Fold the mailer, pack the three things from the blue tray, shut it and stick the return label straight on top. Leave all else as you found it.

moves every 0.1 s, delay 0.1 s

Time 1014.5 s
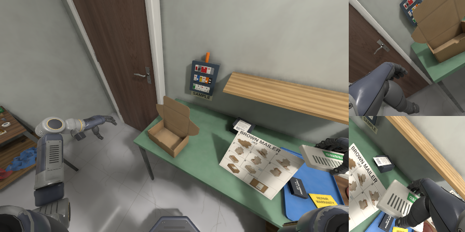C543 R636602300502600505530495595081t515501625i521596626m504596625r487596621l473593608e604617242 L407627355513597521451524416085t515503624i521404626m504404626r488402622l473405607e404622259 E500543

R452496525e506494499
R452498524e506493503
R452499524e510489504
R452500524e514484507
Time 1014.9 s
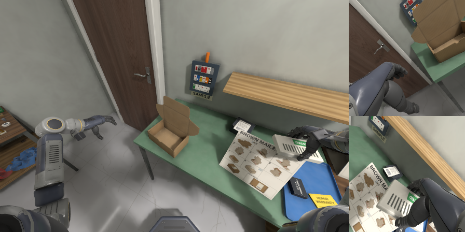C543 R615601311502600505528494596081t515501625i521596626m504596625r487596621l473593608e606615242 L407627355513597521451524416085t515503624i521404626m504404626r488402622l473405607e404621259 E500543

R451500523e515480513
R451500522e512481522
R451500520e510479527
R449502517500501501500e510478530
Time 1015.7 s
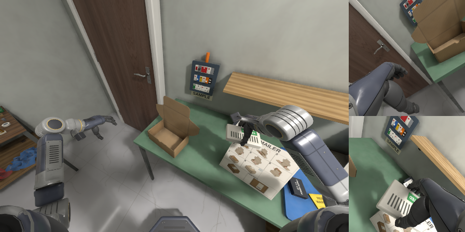C543 R571604328502600505533495594081t515501625i521596626m504596625r487596621l473593608e616595261 L407627354513597521451524416085t515503624i521404626m504404626r488402622l473405607e404622259 E500543

R448511494499509501500e484460555
R448511493499510501500e471462559
R448512493499510501500e460464558
R448512494499509501500e451466553
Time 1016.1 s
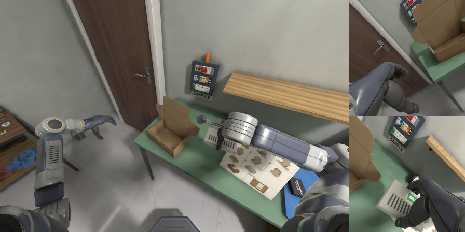C543 R548609326502600503546497589081t515501625i521596626m504596625r487596621l473593608e609578285 L407627354512597521451524416085t515503624i521404626m504404626r488402622l473405607e404622259 E500543

R448512497499509501500e446470546
R449513503500509501500e443472538
R452515513500507501500e446473528
R457516522499505501500e451473519 Le500500501
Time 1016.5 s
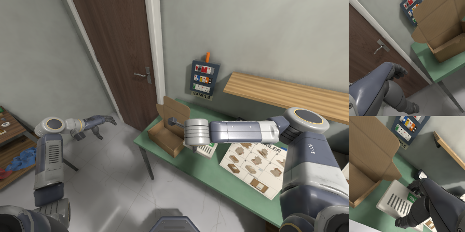C543 R528614325502600501556498583081t515501625i521596626m504596625r487596621l473593608e586564306 L407627354513597521451524416085t515503624i521404626m504404626r488402622l473405607e404621259 E500543

R463516531499503501500e457477512
R466515537500502501500e462494509
R468514539500502501500e466506507
R470516538500502501500e466512505
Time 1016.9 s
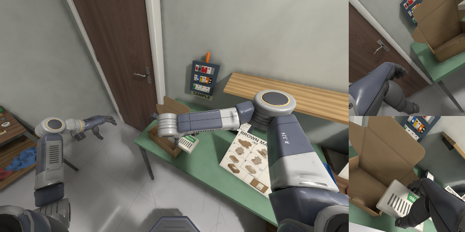C543 R508623338502600501562499578081t515501625i521596626m504596625r487596621l473593608e567557312 L407628354513597521451525416085t515503624i521404626m504404626r488402622l473405607e404622259 E500543

R470517539500502501500e465515503
R469518538500502501500t501527499i500484501e461520502
R469524534e459527498
R474525526e462525496
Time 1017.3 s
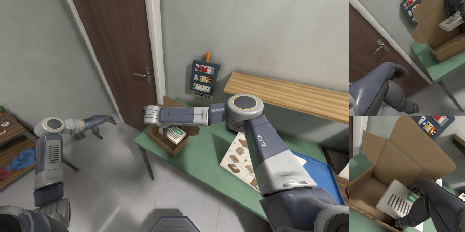C543 R494630356501600499565500576081t515501625i521596626m504596625r487596621l473593608e550562314 L407627354513597521451524416085t515503624i521404626m504404626r488402622l473405607e404621259 E500543

R487516513e480513496
hold
hold
hold
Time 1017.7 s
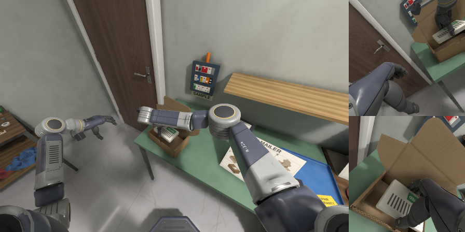C543 R487638363501600500565500576081t516500625i521596626m504596625r488596621l473593608e540569313 L408628354513597521451525416085t515503624i521404626m504404626r488402622l473405607e405622259 E500543

hold
hold
R501500499
R502500499
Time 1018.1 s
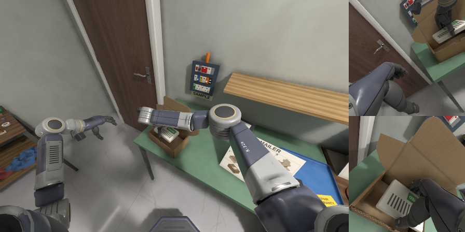C543 R487638363500600500565500576081t516500625i521596626m504596625r488596621l473593608e540569313 L407628354513597521451524416085t515503624i521404626m504404626r488402622l473405607e404622259 E500543

hold
hold
hold
R504514503
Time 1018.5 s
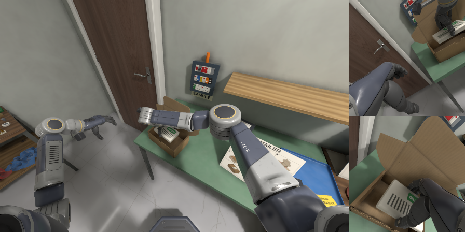C543 R487638363500600500565500576081t516500625i521596626m504596625r488596621l473593608e540569313 L407628354513597521451524416085t515503624i521404626m504404626r488402622l473405607e404622259 E500543

R506530507
R504537505
R502534502e493517495
R501530499e493515495
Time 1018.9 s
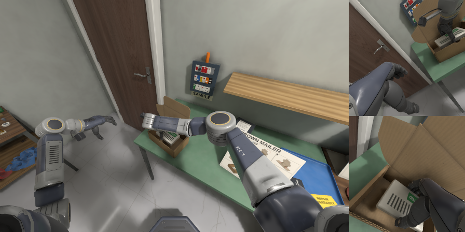C543 R489651365500600499565500576081t516500625i521596626m504596625r488596621l473593608e539576312 L407628354513597521451524416085t515503624i521404626m504404626r488402622l473405607e404622259 E500543

R501526499e494514494
R501519499e494511495
R501511499e495507497
R501505499e497504498
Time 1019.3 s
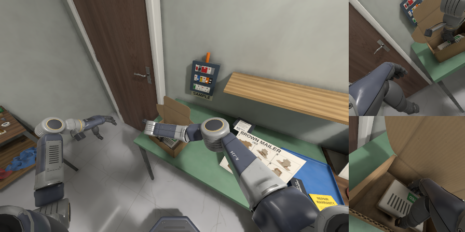C543 R489662365500600500565500576081t516500625i521596626m504596625r488596621l473593608e536581310 L407627354513597521451525416085t515503624i521404626m504404626r488402622l473405607e404622259 E500543

Re498501499
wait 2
Rt500514501i500492501m500497500r500497500
Rt500499500i500499500m500499500r500499500l500501500
Rt500499500i500502500m500502500r500502500l500501499
Rt500498500i500503500m500503500r500503500l500503499
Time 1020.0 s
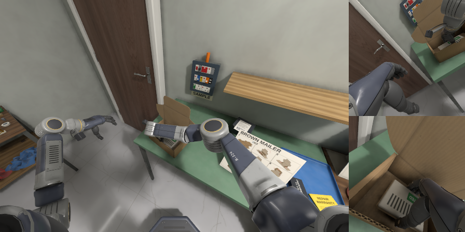C543 R489662365500600500565500576082t516499625i521596626m504596625r487596621l473593608e535582310 L407627354513597521451524416085t515503624i521404626m504404626r488402622l473405607e404622259 E500543

Rt500498500i500504500m500504500r500504500l500504498
Rt500495500m500505500r500506500l500506497
R501500499t500495500i500503500l499506497
hold
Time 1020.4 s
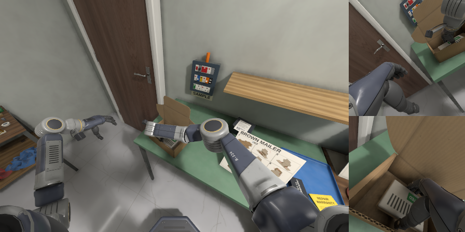C543 R489662365500600500565500576090t515495625i521600625m504601625r487600621l473597606e535582310 L407627354513597521451524416085t515503624i521404626m504404626r488402622l473405607e404622259 E500543

Rt500498500
hold
R501489499
R501470498
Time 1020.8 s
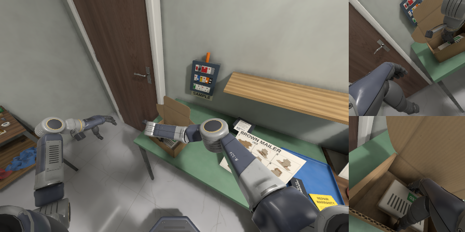C543 R489663365500600500565500576096t515491624i521602625m504603625r487603621l472602603e535582310 L407627354513597521451524416085t515503624i521404626m504404626r488402622l473405607e404622259 E500543

R501457498
R502454497e511474506
R506454492t500498499i500502499m500502500r500502500l500502499e515472506
R512453484500499500500e523474506
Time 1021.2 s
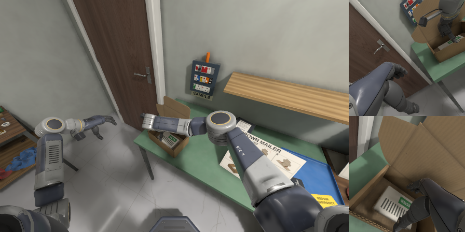C543 R489647365500600500565500576096t515491624i521602625m504603625r487603621l472602603e540574312 L407627354513597521451524416085t515503624i521404626m504404626r488402622l473405607e404622259 E500543

R520459475e533477504
R528470466500499500500e539481502
R533478461500498500500e540484499
R534482459500498499500e539488497
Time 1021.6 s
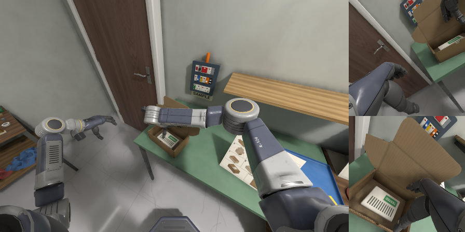C543 R497630355500600501564499577096t516489623i521600626m504604625r487605621l472604602e554563314 L407628354513597521451525416085t515503624i521404626m504404626r488402622l473405607e404622259 E500543

R534483459499498499500e537488494 Le498501501
R534483459499498500500e536486492
R536483460500498500500e535474488
R540482465500498499500e537472485
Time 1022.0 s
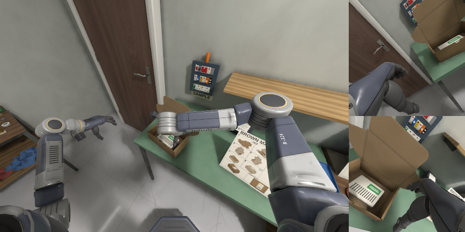C543 R511622338501600502561498579096t515489623i521600626m504604625r487605621l472604602e570557312 L407628354513597521451524416085t515503624i521404626m504404626r488402622l473405607e404622259 E500543

R545483472499496499500e545479479
R549484482499493500500e553483470
R553486492500491500500e560487459
R554486499500490499500e564505451
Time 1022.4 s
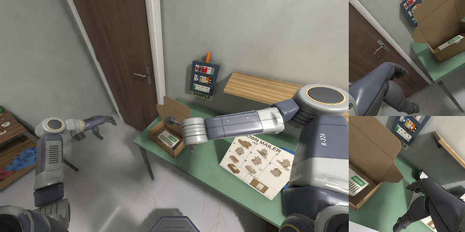C543 R530615326501600502556497583096t515489623i521600626m504604625r487605621l472604602e590547302 L407628354513597521451525416085t515503624i521404626m504404626r488402622l473405607e404622259 E500543

R553486502500491499500e561518445
R553486503501491500500e552517437
R554486504501491500500
R554486504501491499500
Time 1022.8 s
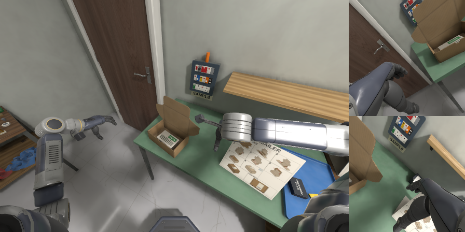C543 R553608327501600503543497590096t515489623i521600626m504604625r487605621l472604602e615550277 L407627354513597521451524416085t515503624i521404626m504404626r488402622l473405607e404621259 E500543

R554487501501491499500e523505429
R554489497501491499500e515507430
R554491492501493500500e507510434
R553494486501497500500e501511439
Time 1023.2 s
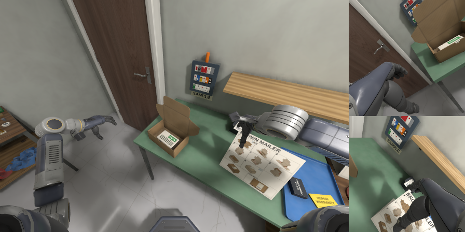C543 R576603328502600504531495595096t515489623i521600626m504604625r487605621l472604602e626553246 L407627354513597521451525416085t515503624i521404626m504404626r488402622l473405607e403621259 E500543

R551496481e496509443
R549498477e492510446
R545499477
R537499480e492537471
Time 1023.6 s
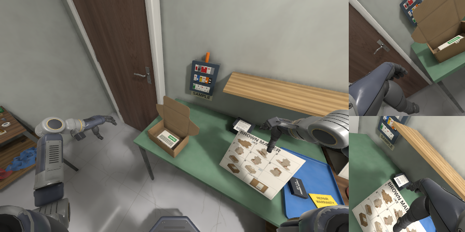C543 R599601320501600505528495596096t515489623i521600626m504604625r487605621l472604602e624558220 L407627355513597521451524416085t515503624i521404626m504404626r488402622l473405607e403621259 E500543

R532498484e493570490
R534499483e488581504
R541501479e482573509
R546502474e480558510
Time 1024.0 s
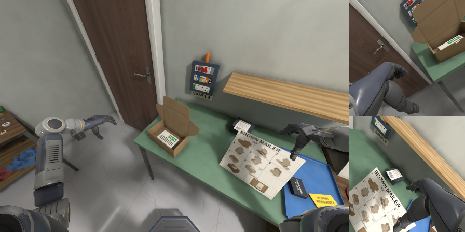C543 R614600312501600506528494596096t515489623i521600626m504604625r487605621l472604602e620582214 L407627355513597521451524416085t515503624i521404626m504404626r488402622l473405607e403621260 E500543

R547503471e482542510
R546504470499502499500e486529508
R545506470498504499500e489521509
R544511470498505500500e490520511
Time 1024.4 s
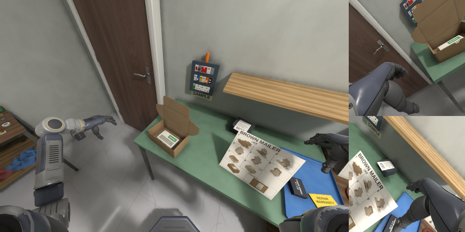C543 R635602301501600506529494595096t515489623i521600626m504604625r487605621l472604602e611603217 L407627355513597521451524416085t515503624i521404626m504404626r488402622l473405607e403621259 E500543

R541519472498506500500e488522514
R534529477498505500500e484525517
R523540485498502500500e479528521
R513549493498499500500e475530523
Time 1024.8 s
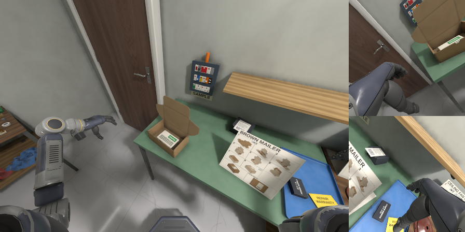C543 R651608290501600504536496593096t515489623i521600626m504604625r487605621l472604602e606612222 L407627355513597521451524416085t515503624i521404626m504404626r488402622l473405607e403621260 E500543

R506553499e472529524
R500553504498499500500e469527525
R494553508e468524525
R489550511e468520517
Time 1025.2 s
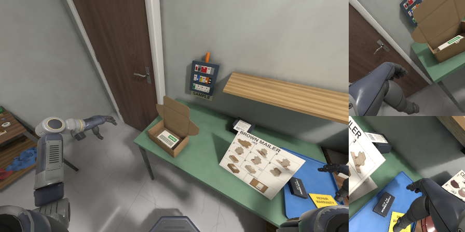C543 R656633288500600501535499594096t515489623i521600626m504604625r487605621l472604602e594625233 L407627355513597521451524416085t515503624i521404626m504404626r488402622l473405607e403621259 E500543

R486545513
R488535511
R493518505
hold
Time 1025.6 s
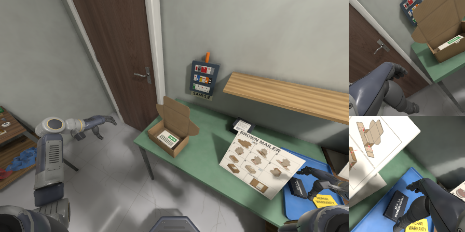C543 R651651292500600500535500594096t515489623i521600626m504604625r487605621l472604602e582632237 L407627355513597521451524416085t515503624i521404626m504404626r488402622l473405607e403621259 E500543

hold
hold
R500499500
hold
R500499500
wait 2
